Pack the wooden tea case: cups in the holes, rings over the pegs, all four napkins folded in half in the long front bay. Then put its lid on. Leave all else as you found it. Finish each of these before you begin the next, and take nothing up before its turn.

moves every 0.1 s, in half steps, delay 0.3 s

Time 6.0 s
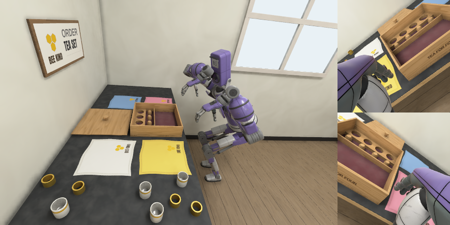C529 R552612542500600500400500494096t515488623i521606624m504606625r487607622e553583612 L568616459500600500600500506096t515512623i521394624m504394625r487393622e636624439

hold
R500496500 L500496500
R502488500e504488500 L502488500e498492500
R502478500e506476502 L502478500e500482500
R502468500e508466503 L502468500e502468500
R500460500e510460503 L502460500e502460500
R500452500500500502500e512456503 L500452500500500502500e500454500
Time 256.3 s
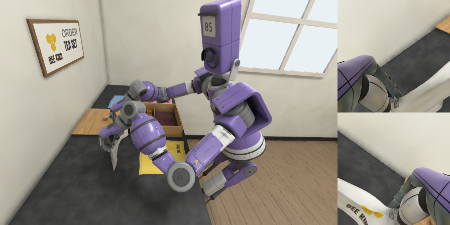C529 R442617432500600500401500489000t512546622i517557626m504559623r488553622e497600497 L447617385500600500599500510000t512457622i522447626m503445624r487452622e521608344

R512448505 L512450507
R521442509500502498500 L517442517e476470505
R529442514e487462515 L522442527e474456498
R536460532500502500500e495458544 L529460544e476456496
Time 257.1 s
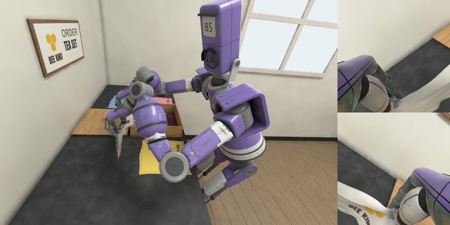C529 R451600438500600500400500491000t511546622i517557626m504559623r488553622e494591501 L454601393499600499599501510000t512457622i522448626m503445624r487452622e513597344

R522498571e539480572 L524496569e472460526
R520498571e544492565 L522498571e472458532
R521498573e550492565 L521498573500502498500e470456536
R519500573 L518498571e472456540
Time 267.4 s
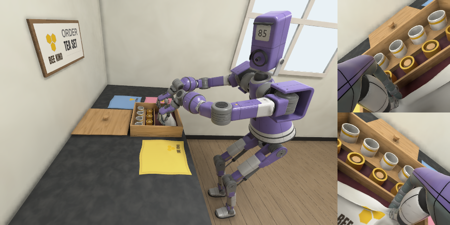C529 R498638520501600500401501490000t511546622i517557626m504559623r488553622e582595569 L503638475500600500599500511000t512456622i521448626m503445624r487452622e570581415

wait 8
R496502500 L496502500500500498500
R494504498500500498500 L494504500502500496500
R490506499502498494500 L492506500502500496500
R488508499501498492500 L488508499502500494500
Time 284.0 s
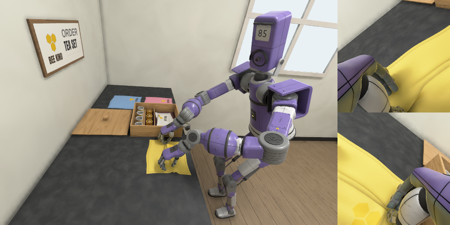C529 R510653440501600500400501491000t515542621i521554624m504560623r488555621e569604510 L514650394500600500600500509033t515477624i521429625m504428625r488432622e604583362

Rt502519492 L502520500
Ri498487495 L500518500
Rt502517493m500495499 L500514500
Rt502515494i498488496 L500508500
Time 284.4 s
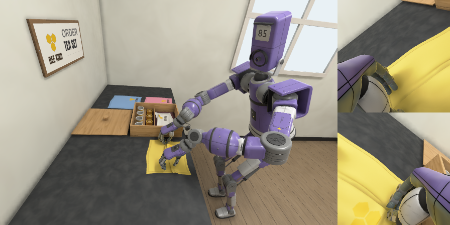C529 R510653440501600500400501491000t516543622i522555624m504560624r488554621e569604510 L516650394500600500600500509036t515479624i521427625m504427625r487427622e605583362

Rt502514495 L500504500
Rt502512495i500489496m500496499r500499500
Rt502510497i500491497m500497499
Rt502507497i500492497m500498499
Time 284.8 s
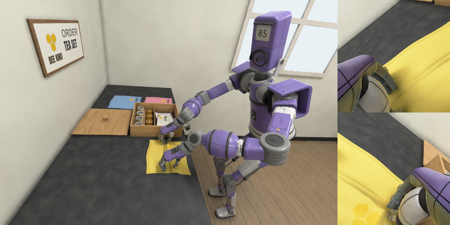C529 R510653440501600500400501491000t515543622i520555625m504559624r488553622e569604510 L516653394500600500600500509036t515479624i521427625m504427625r487427622e605585362

Rt501505498i500493498
Rt501504499i500494499m500499500
Rt501504499
Rt501504499i499495498
Rt500503499i500496498r500499500
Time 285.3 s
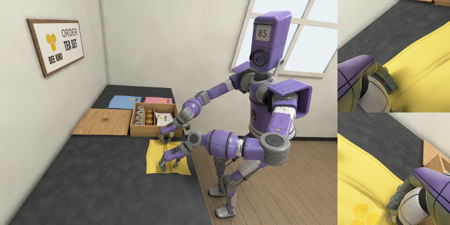C529 R510653440500600500400500491000t515541623i521554625m504558624r488552621e569604510 L516653394500600500600500509036t515479624i521427625m504427625r487427622e605585362

Rt501504499
Rt502512496i499491497m501497499 L498504500
Rt503522491i498485494m501494498 Lm500500501
Rt503526488i498483493m501493497 L500504500
Ri499482492
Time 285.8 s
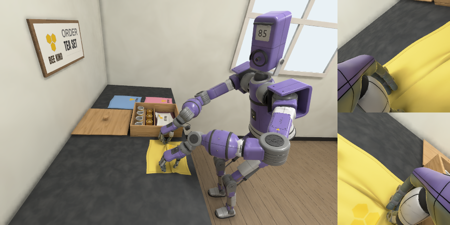C529 R510653440500600500400500491000t515541623i521554625m504558625r488551621e569604510 L515653394500600500600500509036t515479624i521428625m504428625r487427622e604585362

Rm500493497r500499500
Ri501481492 Lm499498501
Rt504525488
Lm500498501
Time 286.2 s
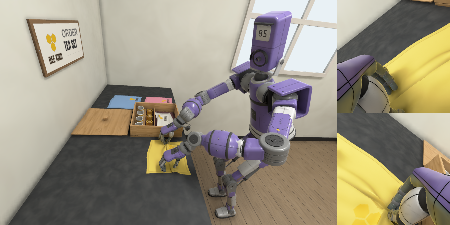C529 R510653440500600500400501491000t515543623i523553625m505557624r488551621e569604510 L515653394500600500600500509036t515479624i521428625m504428625r487427622e604585362

hold
Lt500498500i500501500m500501500r500503500
Ri498482492 L500506500500500500500t500493500i500506500m500508500r500509500
L502506500500500502500t500489500i500510500m500512500r500513500
Rm501493497 Lt500489500i500511500m500512500r500512500
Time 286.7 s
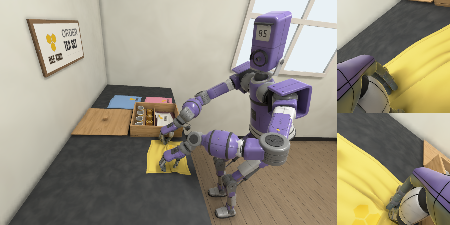C529 R510653440501600500400501491000t513545623i521553626m504556624r488550621e569604510 L515653394500600500600500509036t515479624i521428625m504428625r487427622e605585362

Rr500499500 L502508498500500500500m500502499r500504499
L502508498t501491498i500504499m501505498r500503499
L504508498500500500500t502480493i500510497m501508497r500503500
Lt503473488i500514494m501511496
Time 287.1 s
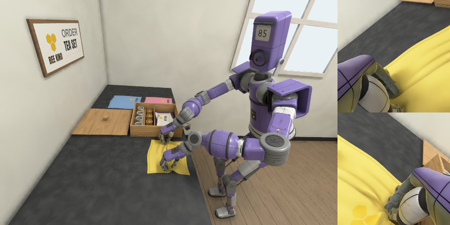C529 R510653440501600500400501491000t514545623i524552625m504556624r488550621e569604510 L515653395498600500600502509016t515469624i521438625m504436626r487440622e605585362

L498506500500500502500m500508497r500503500
Lt502481492i499511496m500506498
L502506500500500502500t501483492
L502506498t501482492i499512496m500506498r500502500
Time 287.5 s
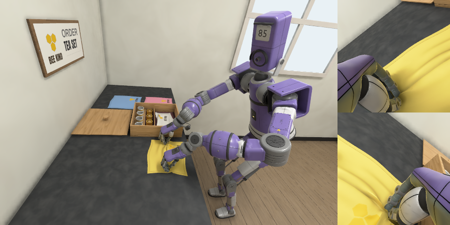C529 R510653440500600500400501491000t514545623i524552625m505556624r488549621e569604510 L516653394497600500600503509000t517458621i521444623m505443623r487443622e605585362

Lm500507498
L502508498498498502500t501484493i500511496m500506498r500502500
Lt501486495i499510497r500502500
L502508498t500489496i499509498m501504499
